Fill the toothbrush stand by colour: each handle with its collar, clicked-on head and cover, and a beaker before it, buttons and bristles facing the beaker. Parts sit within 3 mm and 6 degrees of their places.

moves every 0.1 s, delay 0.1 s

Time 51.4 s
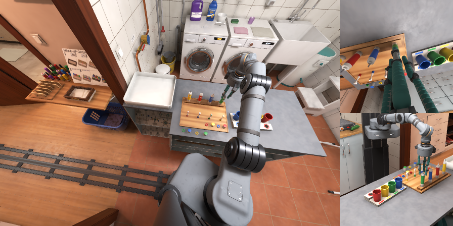C561 R606679390500600499593500538035e589592335

R500523501
R500515501
R500507501
R500502500
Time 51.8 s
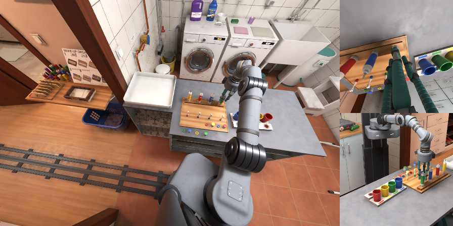C561 R606688390500600500593500538035e590597336

hold
R500499500500500500485
R500500500
hold
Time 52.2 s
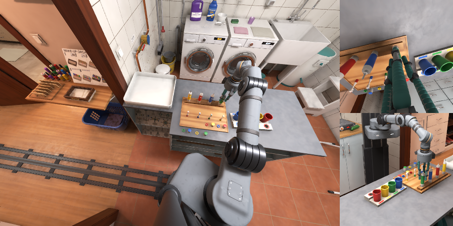C561 R606688390500600500592500538032e590597336

hold
hold
hold
R500500500500500500493
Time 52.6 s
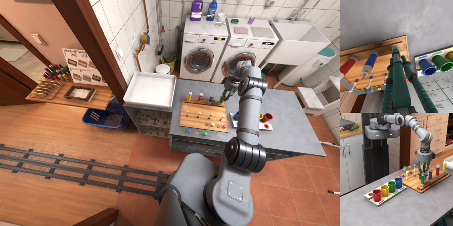C561 R606688390500600500592500538026e590597336

R500500500500500500504
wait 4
R500489500
R501478499
R503473496
R506474491500502500500
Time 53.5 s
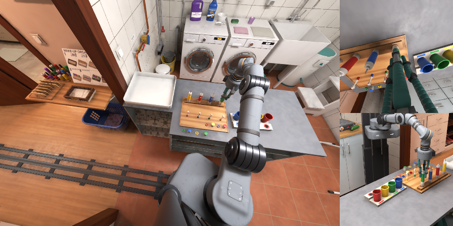C561 R607680389500600500592500538026e590592334

R512475482500512500500
R517477474500524501500
R517480472500533501500
R515484475499538500500
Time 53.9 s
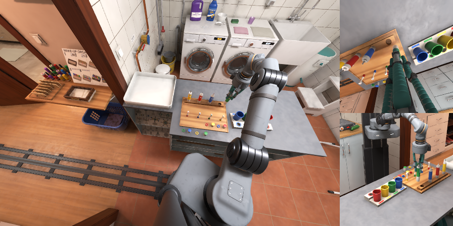C561 R612672382500600501599500514026e593581329

R513488478499540500500
R512490478499541500500
R513490477499541500500
R514490477500541500500
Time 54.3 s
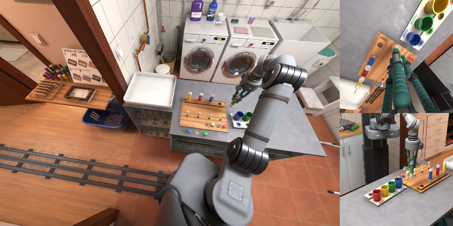C561 R619666371500600500586500449026e596570320

R514491478500542500500
R514493477499542501500e502490489
R515494477499541501500
R515496477499541500500
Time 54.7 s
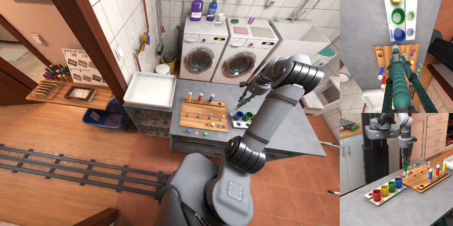C561 R625663362499600500547501412026e597566316

R516497478499541499500
R517499478500541500500
R517502479500541500500
R517504479499541500500
